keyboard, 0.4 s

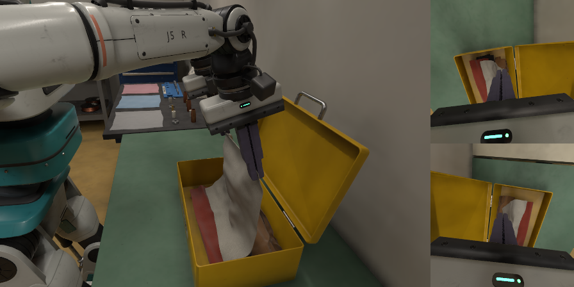R 86 270 405, 27 96 7, -93 28 -22, 2. L 32 282 626, 28 96 6, 93 -29 22, 3. Base. Camera 511, 1 46 89, 100 -3 0

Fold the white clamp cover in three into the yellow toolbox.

R> d20 f15 w5 l1 x2 L> d21 f15 w5 l1 x2
